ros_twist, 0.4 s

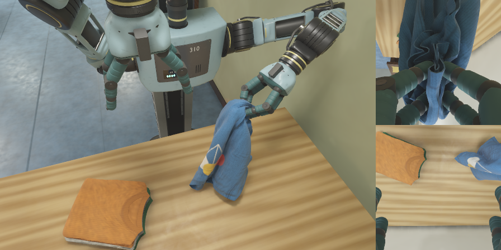R 430 -154 1317, 0 0 -100, 0 100 0, 112, tips 19 -66 131, 19 66 131, -19 66 131, -19 -66 131. L 415 87 1162, 22 -72 -66, 96 27 3, 2, tips 18 8 132, 19 -11 132, -19 -10 132, -19 9 132. Base. Camera 706 -171 1567, -57 19 -80, 30 95 1

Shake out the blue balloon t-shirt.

right_twist: {linear: {x: 0.000, y: 0.001, z: 0.000}, angular: {x: 0.00, y: 0.00, z: 0.00}}
right_gripper: {position: 0.112}
right_thumb: {thumb_x: 0.000, thumb_y: 0.000, thumb_z: 0.000}
right_index: {index_x: 0.000, index_y: 0.000, index_z: 0.000}
right_middle: {middle_x: 0.000, middle_y: 0.000, middle_z: 0.000}
right_ring: {ring_x: 0.000, ring_y: 0.000, ring_z: 0.000}
left_twist: {linear: {x: 0.005, y: -0.004, z: 0.140}, angular: {x: -0.29, y: -0.10, z: 0.22}}
left_gripper: {position: 0.000}
left_thumb: {thumb_x: 0.000, thumb_y: 0.000, thumb_z: 0.000}
left_index: {index_x: 0.000, index_y: 0.000, index_z: 0.000}
left_middle: {middle_x: 0.000, middle_y: 0.000, middle_z: 0.000}
left_ring: {ring_x: 0.000, ring_y: 0.000, ring_z: 0.000}
cmd_vel: {linear: {x: 0.000, y: 0.000}, angular: {z: 0.000}}
